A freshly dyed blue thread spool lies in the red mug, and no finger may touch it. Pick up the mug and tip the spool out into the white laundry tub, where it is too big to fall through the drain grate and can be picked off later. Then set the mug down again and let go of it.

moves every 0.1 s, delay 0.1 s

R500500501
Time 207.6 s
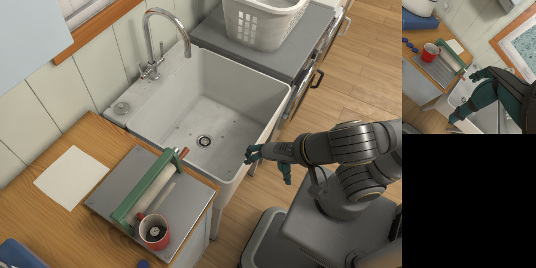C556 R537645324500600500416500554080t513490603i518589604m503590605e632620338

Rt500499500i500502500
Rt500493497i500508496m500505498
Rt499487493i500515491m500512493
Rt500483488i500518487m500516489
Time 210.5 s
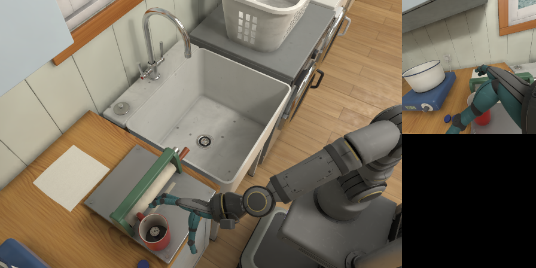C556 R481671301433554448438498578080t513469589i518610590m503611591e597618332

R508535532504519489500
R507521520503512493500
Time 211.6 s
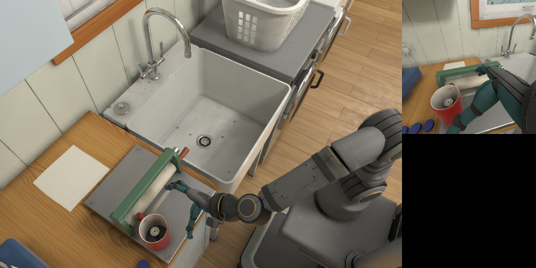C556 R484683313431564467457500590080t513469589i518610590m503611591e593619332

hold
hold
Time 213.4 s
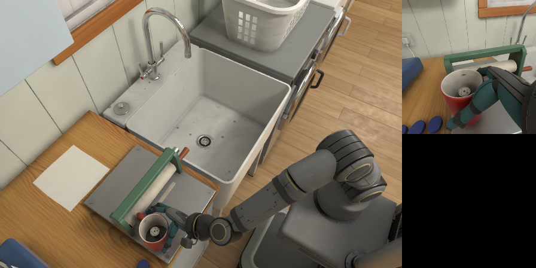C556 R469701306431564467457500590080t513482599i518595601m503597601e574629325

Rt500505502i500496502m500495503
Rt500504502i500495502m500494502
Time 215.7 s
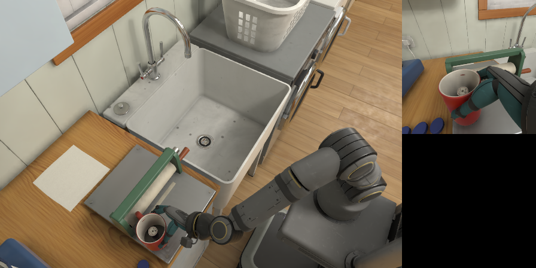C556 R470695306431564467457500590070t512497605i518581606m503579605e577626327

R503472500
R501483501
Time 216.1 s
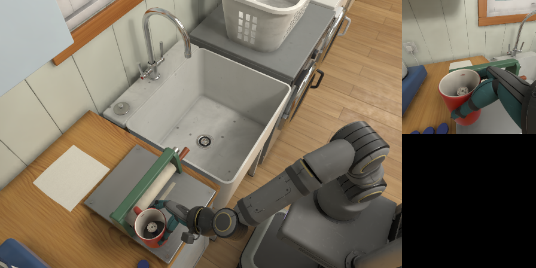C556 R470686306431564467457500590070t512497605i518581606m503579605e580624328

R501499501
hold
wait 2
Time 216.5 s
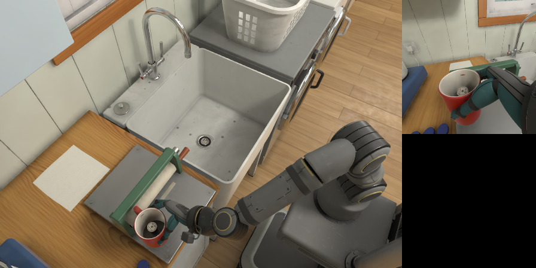C556 R471686305431564467457500590070t512497605i518581606m503579605e580624328

R502492503500501500500
R505484507500502500500
R510472515500505500500
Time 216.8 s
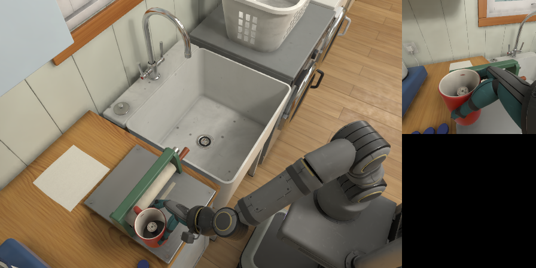C556 R471685306431565467457500590070t512497605i518581606m503579605e581624328

R515465523501507500500
R522462534502509500500
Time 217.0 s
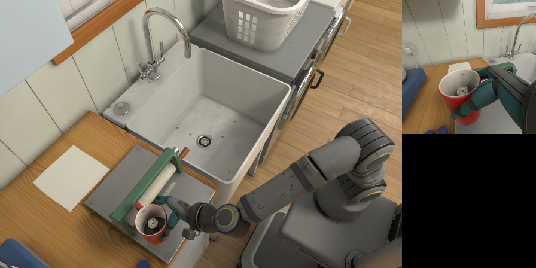C556 R473680309430564470460500592070t512497605i518581606m503579605e585622330

R527465542504511500500
R531472550505512500500t504544497i499474501
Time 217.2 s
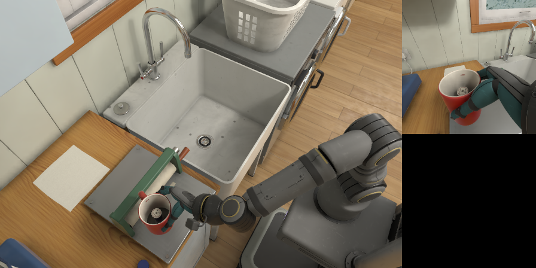C556 R476673315428565475465499594070t512497605i518581606m503579605e591620332

R532479553506512500500
R532487556506512500500
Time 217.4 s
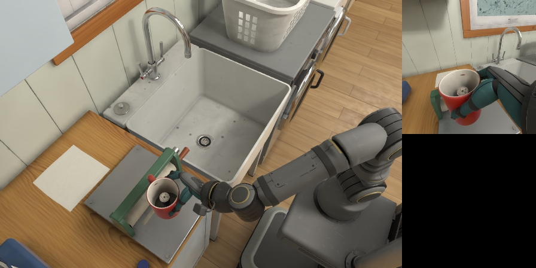C556 R482668324427565482473495596070t512497605i517581606m503579605e598618333

R531492557506512499500
R530497558507512499500
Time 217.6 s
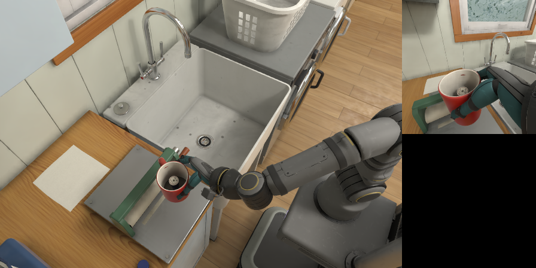C556 R487666334425566490479492598070t512497605i517581606m503578605e603617335

R530500559508511498500
R529503559509510498500
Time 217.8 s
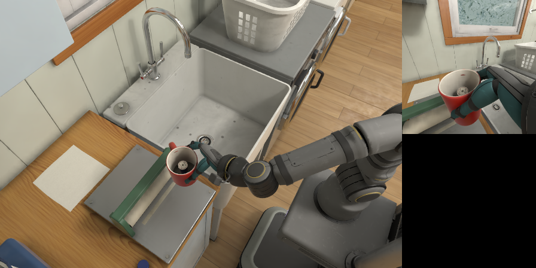C556 R493666344425567498486488598070t512497605i517581606m503578605e607617336

R528506559509510497500
R525508559510510497500
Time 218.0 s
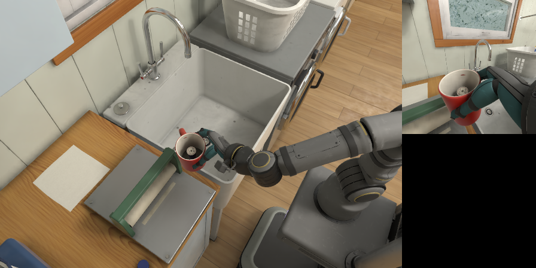C556 R498667355426567506492482598070t512497605i517581606m503578605e611617336

R523510560511509496500
R521512560512508496500
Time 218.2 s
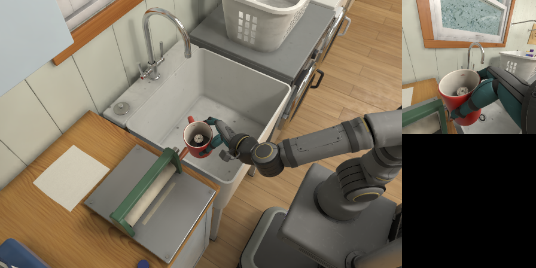C556 R502668366428568515497476597070t512497605i517581606m503578605e612617337

R519514560513508495500
R516516560514507494500
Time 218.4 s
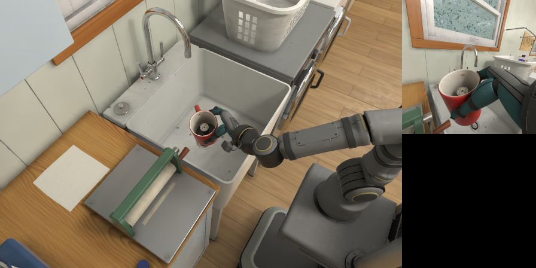C556 R506671377431569523501469595070t512496605i517581606m503578605e611617337

R514518560514507493500
R512520560515506491500i499475501m501480498
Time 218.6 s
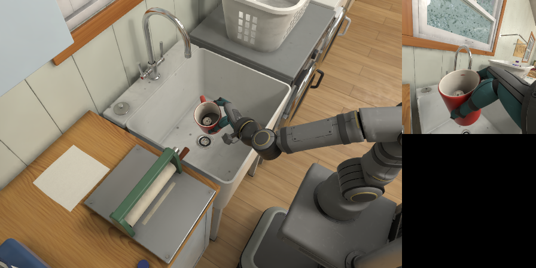C556 R509674388435569532504461592070t513496605i517581606m503578605e607617338

R510521559516506490500
R508522558517505489500
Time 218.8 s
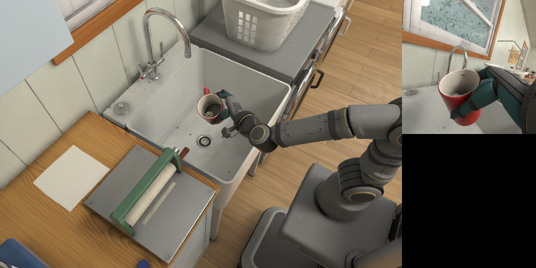C556 R511678399440569541505452588070t513496605i516581606m503578606e602617340

R505523556518505488500
R504523553517504486500t501544497e454514514
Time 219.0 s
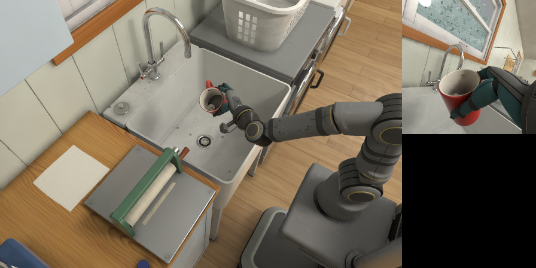C556 R513682410447568550504443582070t513496605i516581606m503578606e594619342

R502522549517504485500
R500521544516504484500
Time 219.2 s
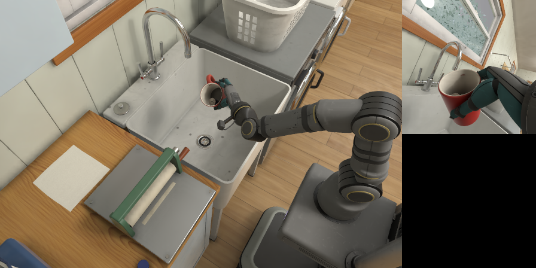C556 R514686420454567558500435576070t513496605i516581606m503578606e586621345

R499520540516504484500
R498520536515503483500
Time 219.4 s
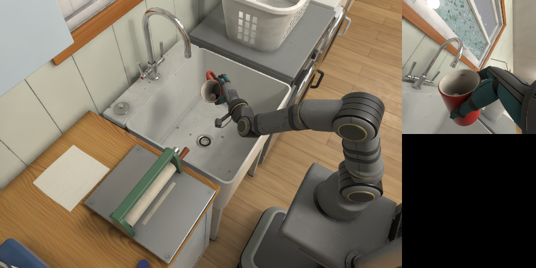C556 R514690428462565566495428569070t513496605i516581606m503578606e579625347

R498519533514503482500t500544497i501476501
R498517529513503481500
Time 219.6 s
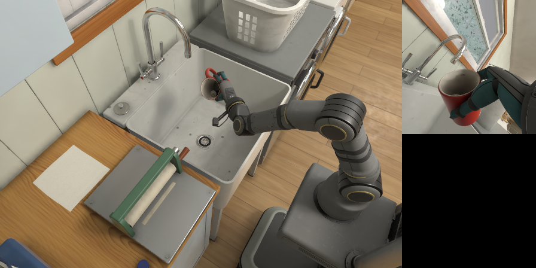C556 R514694434470562572488422562070t513496605i516581606m503578606e572630350

R497516525513503481500
R497514521512502481500
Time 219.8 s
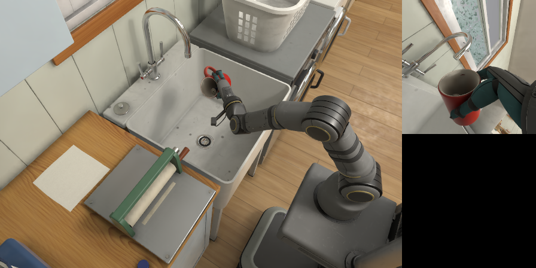C556 R514697440479559578480420556070t513496605i517581606m503578606e568634352

R497514519512502481500
R498512517511503480500t499543497m501480498
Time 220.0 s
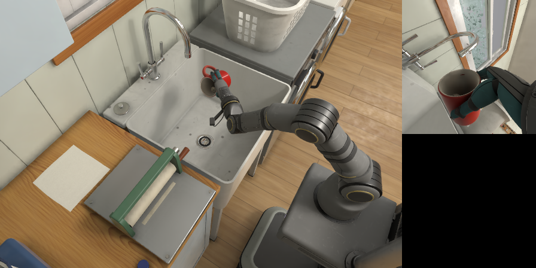C556 R513700444487555582471419550070t513496605i518581607m503578606e564638353

R498512514510503480500
R497510512509503479500
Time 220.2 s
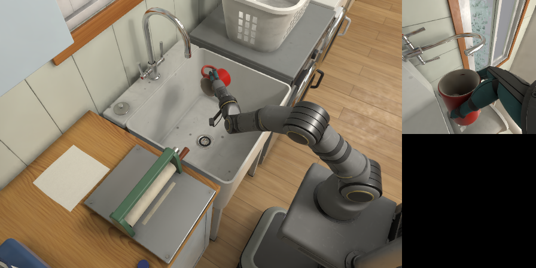C556 R513702447495551586462419545070t512496605i518580607m504578606e561642354

R497510510509503479500
R497509508509503479500
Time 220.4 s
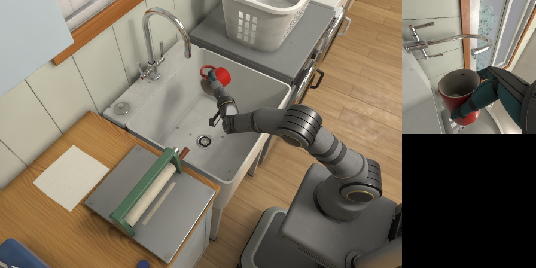C556 R513704449503546589452423542070t511496605i518580607m504578606e558645354

R498508507508503479500
R498507505508502479500
